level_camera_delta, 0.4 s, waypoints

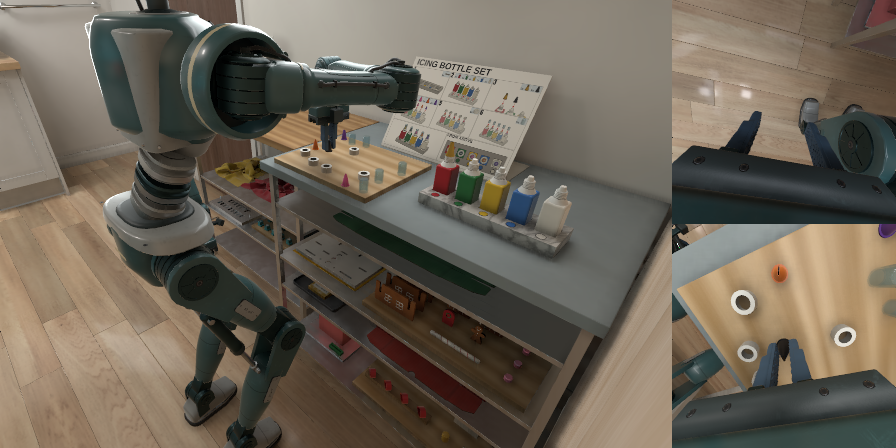R -16 389 1063, 0 100 0, 79 0 61, 16. L -450 847 1082, 0 100 -1, 71 -1 -71, 61. Base. Camera 1309, 1 53 85, 100 -1 0

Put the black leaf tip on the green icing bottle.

R618446405500500500496 L500499500
